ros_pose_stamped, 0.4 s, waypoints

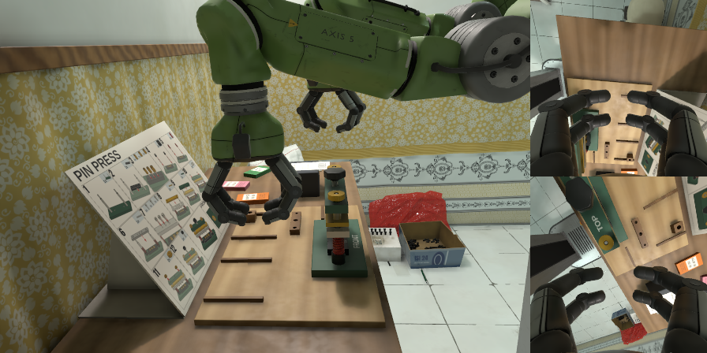R 372 -129 230, 0 0 -100, 90 -43 0, 37, tips 18 -27 131, 18 27 131, -18 27 130, -18 -27 131. L 487 255 196, 0 1 -100, 100 6 0, 20, tips 18 18 131, 18 -18 130, -18 -18 130, -18 18 130. Base. Camera 393 753 420, 14 -94 -31, -99 -12 -9
right_pose: {position: {x: 0.3722, y: -0.1292, z: 0.2301}, orientation: {x: 0.845, y: 0.534, z: 0.000, w: 0.001}}
right_gripper: {position: 0.0374}
right_thumb: {thumb_x: 0.0180, thumb_y: -0.0266, thumb_z: 0.1307}
right_index: {index_x: 0.0184, index_y: 0.0268, index_z: 0.1308}
right_middle: {middle_x: -0.0184, middle_y: 0.0268, middle_z: 0.1304}
right_ring: {ring_x: -0.0184, ring_y: -0.0266, ring_z: 0.1306}
left_pose: {position: {x: 0.4870, y: 0.2553, z: 0.1960}, orientation: {x: -0.684, y: -0.729, z: -0.002, w: 0.003}}
left_gripper: {position: 0.0201}
left_thumb: {thumb_x: 0.0182, thumb_y: 0.0180, thumb_z: 0.1307}
left_index: {index_x: 0.0184, index_y: -0.0181, index_z: 0.1304}
left_middle: {middle_x: -0.0184, middle_y: -0.0183, middle_z: 0.1301}
left_ring: {ring_x: -0.0184, ring_y: 0.0178, ring_z: 0.1304}
base: {forward: 0.0000, left: 0.0000, turn_left: 0.000}

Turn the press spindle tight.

finished: true
